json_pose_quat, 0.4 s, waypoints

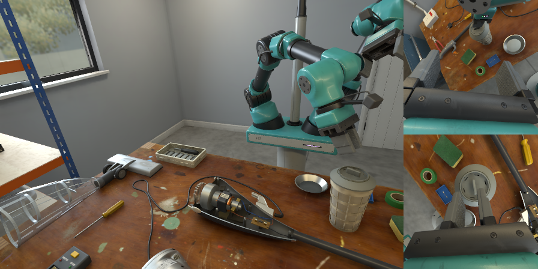R 706 250 236, 21 47 -86, 92 -40 0, 24. L 525 298 409, 75 -11 -66, -56 -64 -53, 94. Camera 1312 214 540, -76 -50 -41, -51 85 -11
{"right": {"position": [0.706, 0.250, 0.236], "rotation": [0.146, -0.806, -0.529, -0.224], "gripper": 0.024}, "left": {"position": [0.525, 0.298, 0.409], "rotation": [0.129, -0.815, 0.403, -0.395], "gripper": 0.094}}

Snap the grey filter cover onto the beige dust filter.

{"right": {"position": [0.675, 0.224, 0.285], "rotation": [0.145, -0.810, -0.523, -0.222]}}
